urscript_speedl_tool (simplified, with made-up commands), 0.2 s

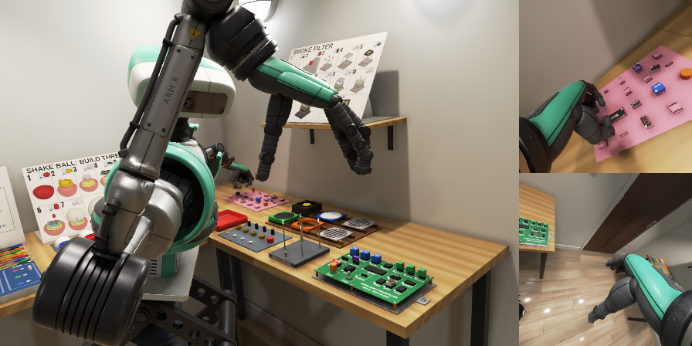R 54 102 472, 0 100 -1, 100 0 6, 96, tips 15 -12 123, 21 106 124, 4 106 125, -13 107 122, -28 104 102. L -109 437 1689, 4 100 1, -83 3 -55, 11, tips 17 -29 106, 18 -65 108, 7 -43 74, -10 -40 66, -21 -39 60. Base. Camera 486, -2 21 98, 100 9 0

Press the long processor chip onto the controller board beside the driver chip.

right: speedl(in_tool([0.000, 0.000, 0.000, 0.00, 0.00, 0.00]), a=5)
right: rq_move(0)
right: set_thumb([0.000, 0.000, 0.000])
right: set_index([0.000, 0.000, 0.000])
right: set_middle([0.000, 0.000, 0.000])
right: set_ring([0.000, 0.000, 0.000])
right: set_little([0.000, 0.000, 0.000])
left: speedl(in_tool([-0.012, 0.002, 0.088, 0.00, 0.00, 0.00]), a=5)
left: rq_move(228)
left: set_thumb([0.000, 0.000, 0.000])
left: set_index([0.000, 0.000, 0.000])
left: set_middle([0.000, 0.000, 0.000])
left: set_ring([0.000, 0.000, 0.000])
left: set_little([0.000, 0.000, 0.000])
set_base([0.000, 0.000, 0.00])
